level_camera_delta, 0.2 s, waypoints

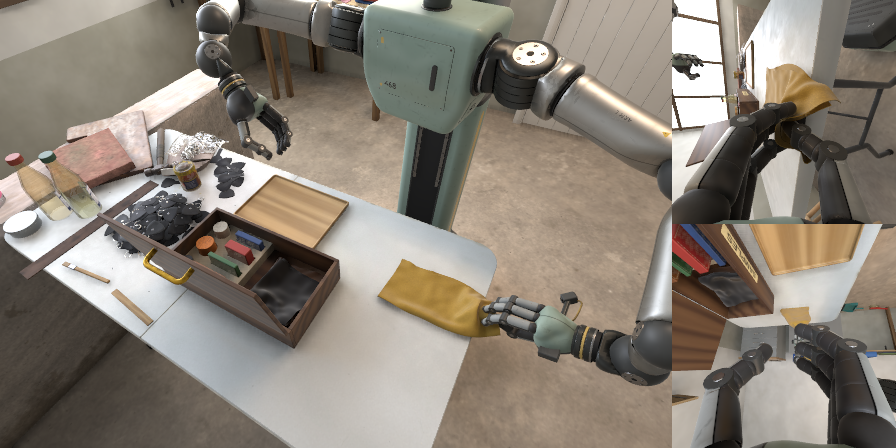R -164 488 681, 52 66 -54, 67 7 74, 26, tips 0 -23 145, 23 21 147, 0 21 147, -23 22 146. L 294 687 358, -72 39 57, 33 92 -20, 0, tips 0 7 146, 23 4 144, 0 -9 149, -23 4 144. Base. Camera 729, -3 74 67, 100 4 0

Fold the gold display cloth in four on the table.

R500499501501500500501t500500500i500500500m500501500r500500500 L499484502496504491500t500488494i500500500m500512495r500501500 B500500500
